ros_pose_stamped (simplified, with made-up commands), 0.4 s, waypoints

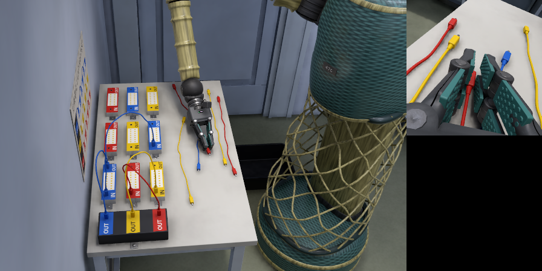R 595 -155 32, 28 86 -42, 95 -31 0, 11. Camera 1385 810 1219, -46 -58 -68, -81 59 4
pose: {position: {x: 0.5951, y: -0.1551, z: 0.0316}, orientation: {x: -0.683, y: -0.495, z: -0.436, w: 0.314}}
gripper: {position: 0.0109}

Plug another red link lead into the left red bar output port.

pose: {position: {x: 0.5968, y: -0.1496, z: 0.0522}, orientation: {x: -0.683, y: -0.495, z: -0.436, w: 0.314}}
gripper: {position: 0.0000}
